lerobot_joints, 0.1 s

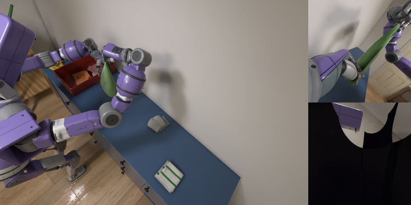R joints 112 27 -27 65 122 -106 -55, 503 -114 450, -1 53 -85, -35 79 50, 0, tips 9 44 123, 18 49 125, 7 45 63, -10 43 56. L joints 90 22 -46 69 121 -78 10, 512 -29 261, -73 -59 -35, -63 78 0, 0, tips 17 -40 125, 16 -53 126, 6 -44 68, -10 -41 61. Torso joints 419. Base. Camera 180 -614 1000, 49 26 -83, 67 -73 16
{"right_j1.pos": 111.9, "right_j2.pos": 27.5, "right_j3.pos": -26.8, "right_j4.pos": 64.6, "right_j5.pos": 121.8, "right_j6.pos": -106.0, "right_j7.pos": -54.7, "right_grip.pos": 0, "right_thumb_x.pos": 9.2, "right_thumb_y.pos": 44.2, "right_thumb_z.pos": 123.4, "right_index_x.pos": 17.7, "right_index_y.pos": 49.3, "right_index_z.pos": 125.0, "right_middle_x.pos": 6.5, "right_middle_y.pos": 44.7, "right_middle_z.pos": 63.0, "right_ring_x.pos": -10.0, "right_ring_y.pos": 42.7, "right_ring_z.pos": 55.9, "left_j1.pos": 89.7, "left_j2.pos": 22.4, "left_j3.pos": -45.9, "left_j4.pos": 69.0, "left_j5.pos": 121.4, "left_j6.pos": -78.4, "left_j7.pos": 10.0, "left_grip.pos": 0, "left_thumb_x.pos": 17.1, "left_thumb_y.pos": -39.7, "left_thumb_z.pos": 124.9, "left_index_x.pos": 16.3, "left_index_y.pos": -52.9, "left_index_z.pos": 126.0, "left_middle_x.pos": 6.4, "left_middle_y.pos": -43.6, "left_middle_z.pos": 68.4, "left_ring_x.pos": -10.2, "left_ring_y.pos": -40.7, "left_ring_z.pos": 61.0, "t1.pos": 419.3, "forward.pos": 0.0, "left.pos": 0.0, "turn_left.pos": 0.0}

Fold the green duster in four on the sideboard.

{"right_j1.pos": 112.2, "right_j2.pos": 27.5, "right_j3.pos": -26.8, "right_j4.pos": 64.3, "right_j5.pos": 121.9, "right_j6.pos": -106.3, "right_j7.pos": -54.6, "right_grip.pos": 0, "right_thumb_x.pos": 16.8, "right_thumb_y.pos": 65.1, "right_thumb_z.pos": 114.3, "right_index_x.pos": 20.6, "right_index_y.pos": 28.8, "right_index_z.pos": 115.0, "right_middle_x.pos": 6.5, "right_middle_y.pos": 44.8, "right_middle_z.pos": 63.0, "right_ring_x.pos": -10.0, "right_ring_y.pos": 42.2, "right_ring_z.pos": 56.0, "left_j1.pos": 89.1, "left_j2.pos": 23.3, "left_j3.pos": -45.7, "left_j4.pos": 70.3, "left_j5.pos": 120.8, "left_j6.pos": -77.9, "left_j7.pos": 9.6, "left_grip.pos": 0, "left_thumb_x.pos": 14.9, "left_thumb_y.pos": -46.2, "left_thumb_z.pos": 122.7, "left_index_x.pos": 17.3, "left_index_y.pos": -45.0, "left_index_z.pos": 123.0, "left_middle_x.pos": 6.3, "left_middle_y.pos": -43.5, "left_middle_z.pos": 68.8, "left_ring_x.pos": -10.2, "left_ring_y.pos": -40.7, "left_ring_z.pos": 60.9, "t1.pos": 419.3, "forward.pos": 0.2, "left.pos": 0.0, "turn_left.pos": 0.0}
